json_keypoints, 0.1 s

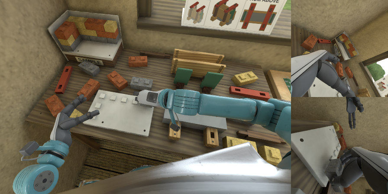R 416 -90 65, 50 -10 -86, 41 90 14, 47, tips 14 14 124, 21 75 125, 4 76 126. L 381 122 163, 53 -85 1, -80 -50 33, 96, tips 15 12 123, 21 -106 124, 4 -106 125. Base. Camera 129 -16 547, 52 -12 -84, -23 -97 0
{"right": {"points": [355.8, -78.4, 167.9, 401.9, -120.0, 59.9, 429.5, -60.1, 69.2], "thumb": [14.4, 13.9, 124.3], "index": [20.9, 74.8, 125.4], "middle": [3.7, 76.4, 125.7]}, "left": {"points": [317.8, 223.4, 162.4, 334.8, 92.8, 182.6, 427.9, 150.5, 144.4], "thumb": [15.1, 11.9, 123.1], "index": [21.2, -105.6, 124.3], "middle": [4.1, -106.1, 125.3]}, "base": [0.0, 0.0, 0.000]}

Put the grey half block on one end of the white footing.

{"right": {"points": [356.4, -77.0, 159.4, 406.8, -111.6, 53.0, 427.8, -65.0, 60.2], "thumb": [16.4, 51.9, 113.4], "index": [20.2, 50.8, 119.1], "middle": [4.1, 62.5, 122.0]}}
